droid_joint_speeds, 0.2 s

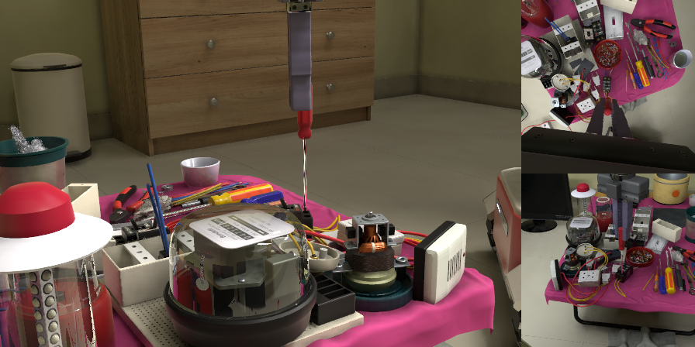R joints -34 90 47 0 43 19, 602 390 180, 0 0 -100, 25 -97 0, 15. Camera 461 1158 307, 24 -93 -27, -97 -24 -3

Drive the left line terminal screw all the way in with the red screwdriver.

[-0.01, 0.00, 0.00, -0.01, -0.01, -1.81, 0.95]
